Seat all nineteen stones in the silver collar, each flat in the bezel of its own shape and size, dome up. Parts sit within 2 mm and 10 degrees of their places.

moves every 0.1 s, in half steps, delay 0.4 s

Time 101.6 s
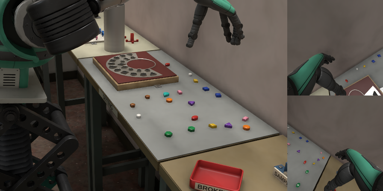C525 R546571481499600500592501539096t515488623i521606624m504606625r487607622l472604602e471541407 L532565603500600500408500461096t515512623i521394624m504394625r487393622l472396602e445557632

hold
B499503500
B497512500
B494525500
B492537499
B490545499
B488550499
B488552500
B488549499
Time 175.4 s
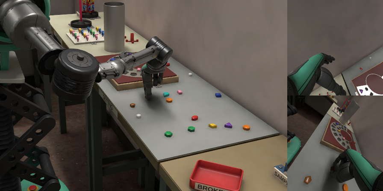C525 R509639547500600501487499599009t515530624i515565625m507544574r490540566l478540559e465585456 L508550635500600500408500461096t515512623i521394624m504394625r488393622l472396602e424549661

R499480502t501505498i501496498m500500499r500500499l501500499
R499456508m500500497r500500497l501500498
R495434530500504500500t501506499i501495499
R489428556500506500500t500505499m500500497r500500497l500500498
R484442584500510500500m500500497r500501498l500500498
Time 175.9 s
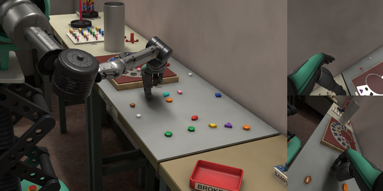C525 R509639547500600501487499599005t515533625i515561626m507544574r490540566l478540559e465585456 L508550635500600500408500461096t515512623i521394624m504394625r487393622l472396602e424549661

R481462602500512500500
R480482610499512502500
R479490612502512501500
R479496612502514501500
R479500614503514499500e530518587
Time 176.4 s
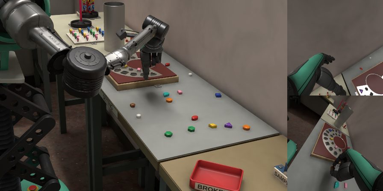C525 R507625559500600501492499600004t515534625i516561626m507544570r491541562l479540556e470585461 L507550635500600500408500461096t515512623i521394624m504394625r488393622l472396602e424549661

R479504614501514498500
R479508612501514498500
R481508613500514500500
R481510613502512501500
R481512609503512499500
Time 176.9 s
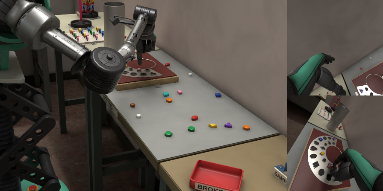C525 R502623585499600501502499600004t515534625i516561626m507544569r491541562l479540556e479592483 L508550635500600500408500461096t515512623i521394624m504394625r487393622l472396602e424549661

R482516600501512498500
R486516580501510498500
R491518557503508499500
R497512529
hold
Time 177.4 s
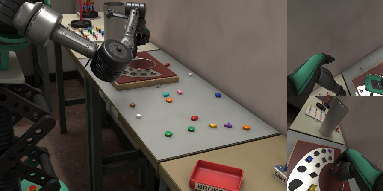C525 R497625614500600501513499599004t515534625i516561626m507544569r491541562l479540556e482595508 L508550635500600500408500461096t515512623i521394624m504394625r487393622l472396602e424549661

R500500500500500500500
hold
hold
hold
hold
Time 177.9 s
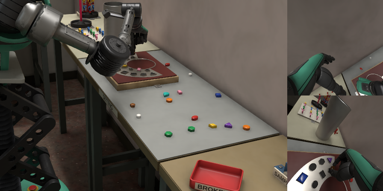C525 R495628627500600502519498598004t515534625i516561626m507544569r491541562l479540556e480595520 L508550635500600500408500461096t515512623i521394624m504394625r488393622l472396602e424549661

R499506497500494500500
R498512495500490500500
R500516496499492502500
R501514498499496502500
hold
R497502501
hold
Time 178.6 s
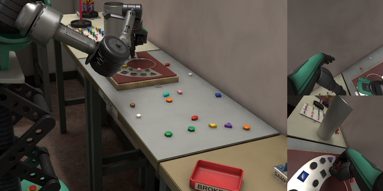C525 R495629626500600501516499599004t515534625i516561626m507544569r491541562l479540556e480596519 L508550635500600500408500461096t515512623i521394624m504394625r487393622l472396602e424549661

hold
R500500500t500504499i500496499m500500499r500500499
R500502500t500501500i500499500
Rt500499500i500501500m500500501r500500501
Rt500499500i500501500m500500501r500500501
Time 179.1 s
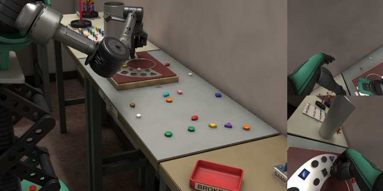C525 R495631626499600501513499599004t515534625i516561626m507544569r491541562l479540556e480596519 L508550635500600500408500461096t515512623i521394624m504394625r487393622l472396602e424549661

R500500500t500498500i500502500
R503496499t500497500i500503500
R513486499499506502500t500493500i500506500l500500501
R530474499500514504500t500490500i499508500m500500502r500500502l500500502
R549466500502524507500t500493500m500499503
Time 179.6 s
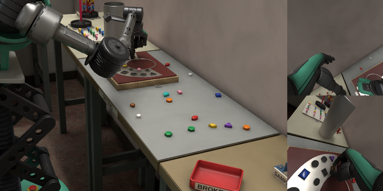C525 R495632626499600501513499599005t515533625i516561626m507544569r491541562l479540556e480596519 L508550635500600500408500461096t515512623i521394624m504394625r488393622l472396602e424549661

R565464500503530510500m499499503l500500502
R574466499505532510500m499500502r499500502l500500502
R574472499506534511500m500500502
R574478499507534509500e509478510
R574486499507534509500m500500501r500500501
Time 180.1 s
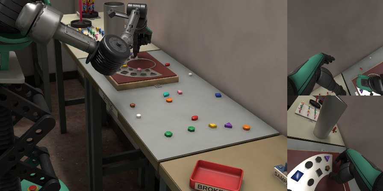C525 R500627626497600501522500597018t515523625i515570626m507544571r491541563l479540557e480594520 L508550635500600500408500461096t515512623i521394624m504394625r488393622l472396602e424549661

R574500497507534509500
R570518497507534509500
R556546499506528507500
R537568499503518503500
R518570498502510501500
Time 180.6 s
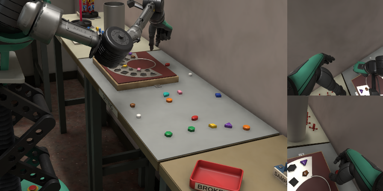C525 R519621626488599508550499587020t515522625i515571626m507543574r490541565l478540559e482589523 L508550635500600500408500461096t515512623i521394624m504394625r487393622l472396602e424549661

R506550500
R500526500
hold
hold
hold
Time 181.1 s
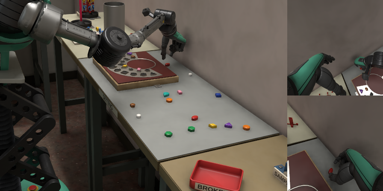C525 R531633626485598515566499575020t515522625i515571626m506543574r490541566l478540559e480591527 L508550635500600500408500461096t515512623i521394624m504394625r487393622l472396602e424549661

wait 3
R501508498500504500500
R501516496500506500500
R501516496500506500500
hold
hold
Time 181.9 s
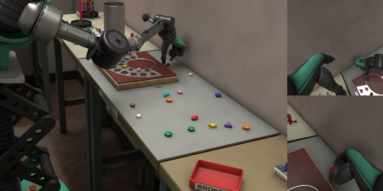C525 R531636626486598515567498574020t515522625i515571626m506543574r490541566l478540559e480592527 L508550635500600500408500461096t515512623i521394624m504394625r487393622l472396602e424549661

hold
R500502500t500506500i500493500
R500506500
R498506499t500506500i500493500
Rt500505500i501493500
R500504500t500506500i501493500
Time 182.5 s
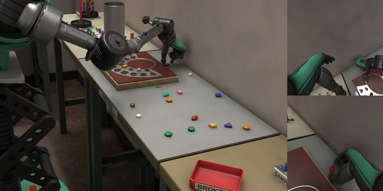C525 R531639626486598516569498572020t515522625i515571626m506543574r490541566l478540559e479594526 L508550635500600500408500461096t515512623i521394624m504394625r487393622l472396602e424549661

Rt501504498i501494498m500500499
Rt501505498m500500497r500500498l501500498
R500500500r500500497
R498480499m500500497l500500497
R493454497500502500500m500500497r500500497
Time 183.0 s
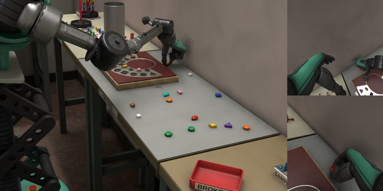C525 R531639626486598516569498572011t515528625i515563627m506543574r490541566l478540559e479594527 L507550635500600500408500461096t515512623i521394624m504394625r487393622l472396602e424549661

R469430490500510500500
R443422480500520500500e513500456
R416440469500530500500
R396466463499536502500
R384490461499540502500
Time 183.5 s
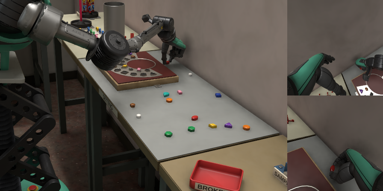C525 R531636626486598516570498572011t515527624i516563625m506544570r490541563l478540556e480593526 L508550635500600500408499461096t515512623i521394624m504394625r487393622l472396602e424549661

R382498460499542502500
R383506458499542502500e477536487
R382512460497540501500e475534499
R386516462497540501500e470534510
R394518465499538504500e467534517
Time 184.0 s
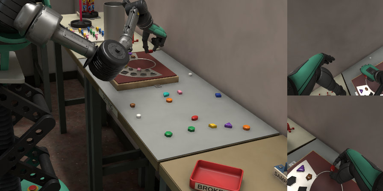C525 R513623619490598519584498554011t515527624i516563625m506544569r490541561l478540556e479598514 L508550635500600500408500461096t515512623i521394624m504394625r487393622l472396602e424549661

R414520473499530502500
R441520481497520501500
R469514490497512501500
R489506496
hold
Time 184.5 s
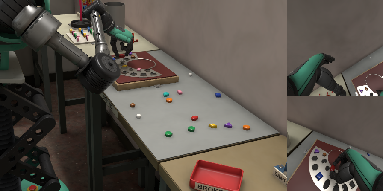C525 R482625608498598522598498518011t515527624i516563625m506544569r490541561l478540556e472607513 L508550635500600500408500461096t515512623i521394624m504394625r487393622l472396602e424549661

hold
hold
hold
hold
R500504500
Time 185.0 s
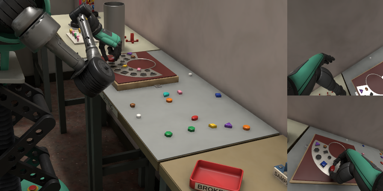C525 R474628606500598521600498508011t515527624i516563625m506544569r490541561l478540556e469611515 L508550635500600500408500461096t515512623i521394624m504394625r487393622l472396602e424549661

R499510502499500502500
R500514500
R500514500
R500510500
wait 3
R500500500t500503500i500498500
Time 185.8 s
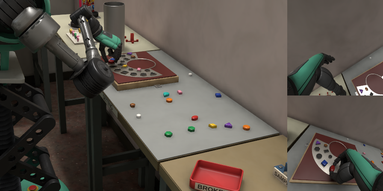C525 R474630606499598520600499508011t515527624i516563625m506544569r490541561l478540556e468611515 L508550635500600500408500461096t515512623i521394624m504394625r487393622l472396602e424549661

Rt500499500i500499500
R500502500i500501500
Rt500498500i500502500
R498500499t500498500i500503500
R501494498t500497500i500503500
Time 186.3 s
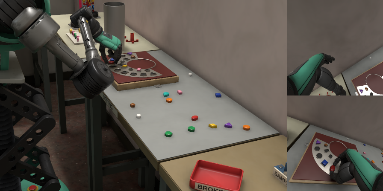C525 R474631606499598520600499508011t515527624i516563625m506544569r490541561l478540556e468611514 L508550635500600500408500461096t515512623i521394624m504394625r487393622l472396602e424549661

R511484489498500499500t500495500i500508500m500500502r500500502l500500501
R525474473496502499500t500497500l500500502
R548474450494504500500i499505500m500500502r500500502l501499502
R566480429494504500500i499501500m500500502r500500502l501500502e524480439
R577488419492504499500m500500502r500500502e523476425
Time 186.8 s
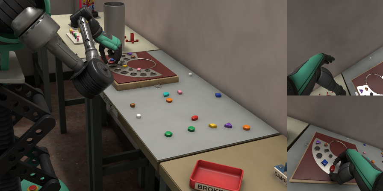C525 R474631606499598520600499508014t515525625i516565626m506544569r490541561l478540556e468611514 L508550635500600500408500461096t515512623i521394624m504394625r487393622l472396602e424549661

R580492416490506498500m500500502r500500502l500500501e517474423
R580494416489506500500m500500502l500500501e510476426
R580496417489506500500e507474428
R580500416490506498500e503474428
R582502416492506499500e499472431
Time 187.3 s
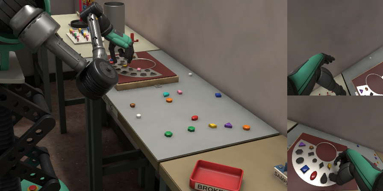C525 R487626592500599515600499506021t515521625i515572626m506543572r490540565l479539558e473608503 L508550635500600500408500461096t515512623i521394624m504394625r488393622l472396602e424549661

R580506416492506499500e496472434
R579510419490506498500e495472442
R572524425490506498500
R562534436494504500500
R540540460496502500500
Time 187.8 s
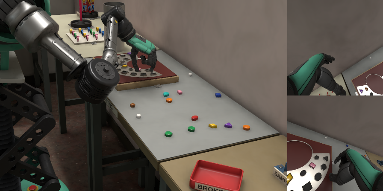C525 R508626571501600507600499501021t515521625i515572626m506543574r490540566l479539559e474601485 L508550635500600500408500461096t515512623i521394624m504394625r487393622l472396602e424549661

R518538481
R504526495
hold
hold
hold
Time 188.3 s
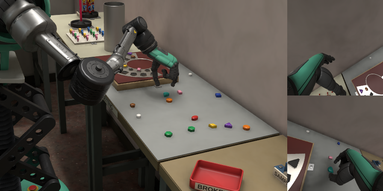C525 R525633554501600500600499497021t515521625i515572626m506543574r490540566l479539559e472596473 L508550635500600500408500461096t515512623i521394624m504394625r488393622l472396602e424549661

hold
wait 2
R499506502t500506500i500493500
R499514502
R500518500i500493500
R500512500t500505500i500493500
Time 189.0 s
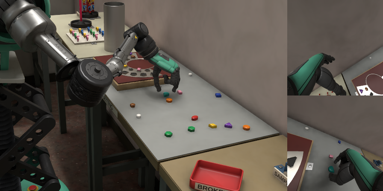C525 R525636553501600500600499497021t515521625i515572626m506543574r490540566l479539559e471597473 L508550635500600500408500461096t515512623i521394624m504394625r487393622l472396602e424549661

R500506500t500505500i501493500
Ri501493500
Rt500501499i500496499
Rt501504499i501494498m500500499r500500499l500500499
R498498499m500500497r500500497l500500497
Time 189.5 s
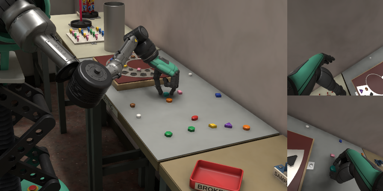C525 R525639553501600500600499497011t515528625i515564626m506543574r490540566l479539559e471598473 L508550635500600500408500461096t515512623i521394624m504394625r487393622l472396602e424549661

R495482502500494500500t501508499i501494499
R491464507500488500500t501507499m500500497r500500497
R483458515501478498500m500500497r500501498l501501498
R476464523501468498500
R471474525500462500500
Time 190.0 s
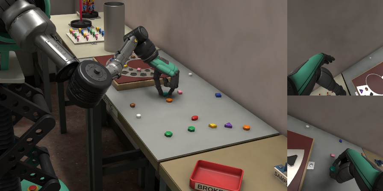C525 R525639553501600500600499497008t515529625i516560626m506544572r490540564l478539558e471598473 L508550635500600500408500461096t515512623i521394624m504394625r487393622l472396602e424549661

R470482527500460500500e503482486
R470486527500460500500
R470488527500460500500
R470488527500460500500
R468492526500460500500
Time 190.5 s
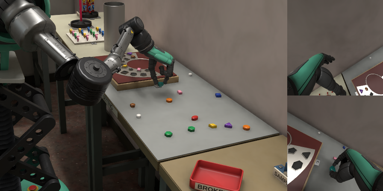C525 R520630558502600500598498522007t515530625i516560626m507544569r490541561l479540555e471595471 L508550635500600500408500461096t515512623i521394624m504394625r487393622l472396602e424549661

R469492524500460500500
R471492525500460500500
R471492525500460500500
R470494527500460500500
R470494527500460500500
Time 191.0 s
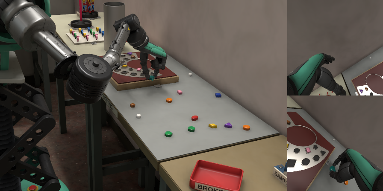C525 R512628565502600501584498554007t515530625i516560626m507544569r490541561l479540555e471592468 L508550635500600500408500461096t515512623i521394624m504394625r488393622l472396602e424549661

R470494527499460502500
R470496527499460502500
R470496527502462501500
R470494527502462501500
R471494525500460500500
